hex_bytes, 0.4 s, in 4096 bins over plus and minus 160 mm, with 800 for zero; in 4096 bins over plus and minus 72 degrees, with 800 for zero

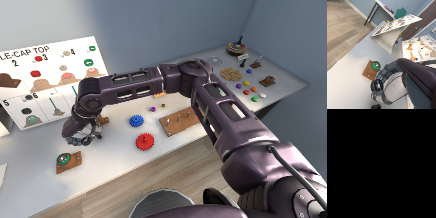R -262 412 190, 0 100 -1, -96 0 -28, 25, tips 13 19 105, 20 56 105, 6 57 105, -9 34 51, -18 34 46. Base. Head -16 52. Camera 517, 0 79 61, 100 0 0

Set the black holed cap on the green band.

88CBD98BF800800800E04800800800800800800800800800800800800800800800800800800800800
